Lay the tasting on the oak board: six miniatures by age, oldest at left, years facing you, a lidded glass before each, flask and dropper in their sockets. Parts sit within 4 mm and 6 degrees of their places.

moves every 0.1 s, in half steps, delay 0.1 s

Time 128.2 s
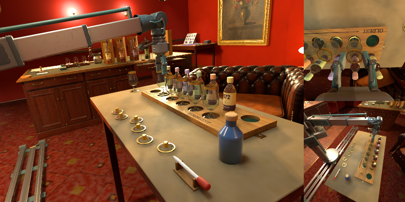C518 R511544491500600500457500590045e490490478

R500512500
R500512500
R500510500
R500506500
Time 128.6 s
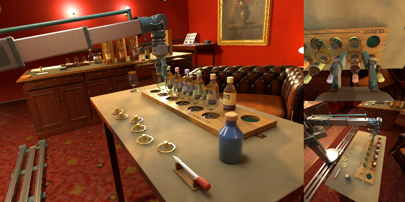C518 R511546491500600500457500590045e490492478

hold
hold
R500502500500500500518
hold
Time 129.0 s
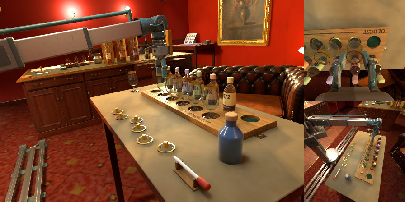C518 R511547491500600500457500590046e490493478

hold
hold
hold
hold
R497482503
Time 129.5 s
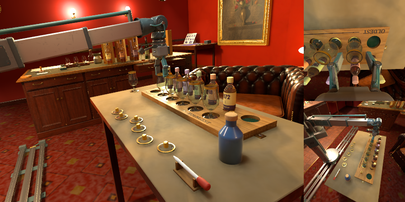C518 R511547491500600500457500590063e490493478

R494464508500500500506
R478444526
R461438546
R442450571
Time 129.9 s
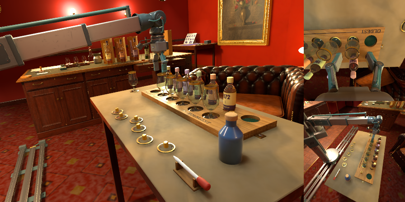C518 R508539495500600500457500590069e487486481

R429468586
R418490596
R416504599
R416514599
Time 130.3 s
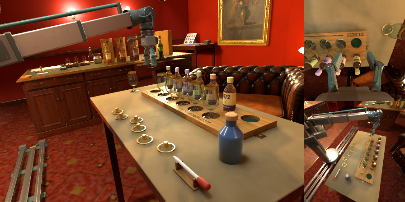C518 R494535511500600500457500590069e475482495

R417518600
R416522602
R417522600
R425520588
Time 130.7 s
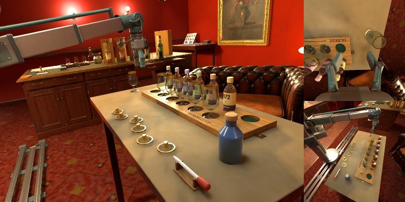C518 R480539528500600500457501590069e462486511

R436516575
R455512553502500501500
R470508535
R486504517
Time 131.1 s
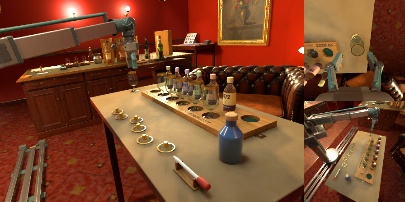C518 R471541539500600500457500590069e454488521

R494502508
hold
hold
hold
R500512500
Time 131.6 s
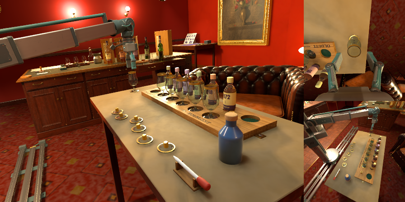C518 R470542540500600500457500590069e453488521

R500522500
R500534500
R500536500500500500493
R500530500
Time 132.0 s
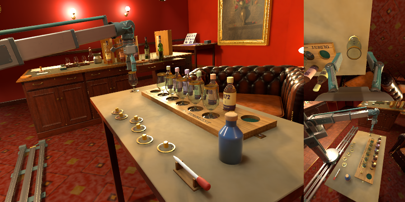C518 R470546540500600500457500590068e453492521

R500520500
R500512500
hold
hold
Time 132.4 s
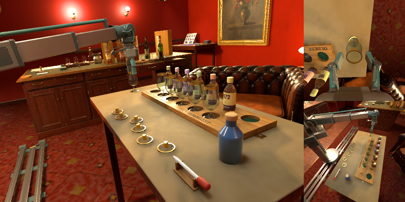C518 R470549540500600500457500590062e453495521

R500500500500500500477
hold
hold
hold
hold
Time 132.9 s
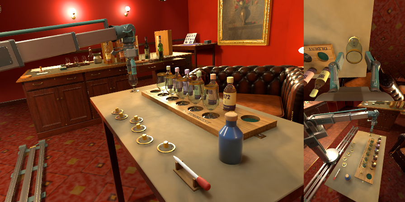C518 R470549540500600500457500590048e453495521

hold
hold
R500500500500500500491
hold
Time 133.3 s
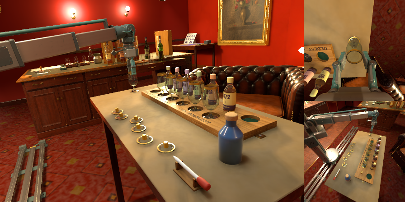C518 R470549540500600500457500590045e453495521

hold
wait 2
R501488498
R503474497
R513448488
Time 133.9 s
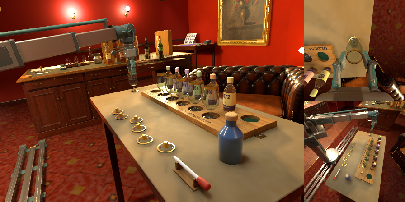C518 R470548540500600500457500590045e453493521

R526430475
R549418455
R567422437
R584436420
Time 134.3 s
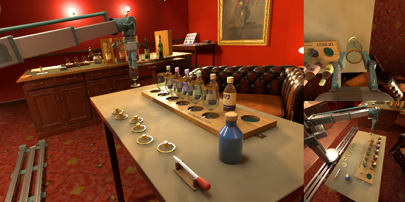C518 R475537535500600500457500590045e460482515

R592458413
R598488410
R595514413
R578542427
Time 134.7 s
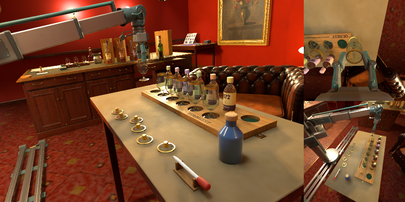C518 R492530520500600500457499590045e475478502

R558558444
R533554468
R517542483
R505522497
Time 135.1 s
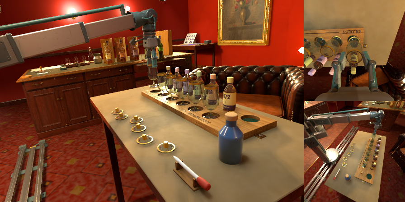C518 R501539511500600500457500590045e482486495

hold
hold
hold
hold
